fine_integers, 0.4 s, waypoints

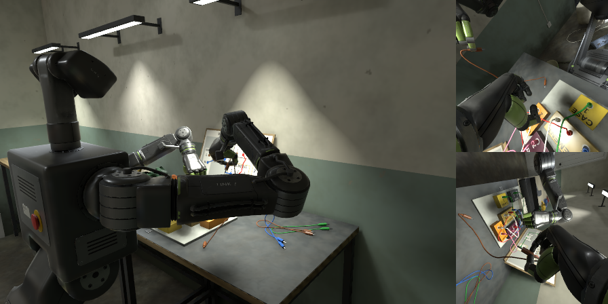R 519 -42 302, 64 10 -76, -16 99 -1, 1, tips 18 33 107, 19 53 110, 7 45 63, -10 43 56, -22 42 51. L 510 149 176, 0 0 -100, 35 94 0, 12, tips 17 -28 106, 17 -66 108, 6 -44 74, -10 -41 66, -21 -39 59. Base. Camera -227 -735 564, 72 67 -21, 68 -74 -4
51888,-4227,30236,-2037,24342,659,95,1845,3302,10745,1901,5284,10962,658,4511,6309,-987,4292,5602,-2187,4192,5110,50963,14905,17619,-5545,-30911,-1,1165,1737,-2821,10630,1746,-6601,10781,622,-4371,7382,-1000,-4050,6601,-2116,-3923,5940,0,0,0

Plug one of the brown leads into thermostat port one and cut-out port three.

62527,-10587,20458,-2222,26000,507,0,1904,4211,10236,2178,3883,9960,658,4438,6273,-996,4315,5581,-2154,4197,5122,50974,14925,17610,-5545,-30911,4,1156,1733,-2795,10589,1694,-6657,10706,619,-4317,7388,-1010,-4027,6549,-2151,-3921,5871,17,1,2
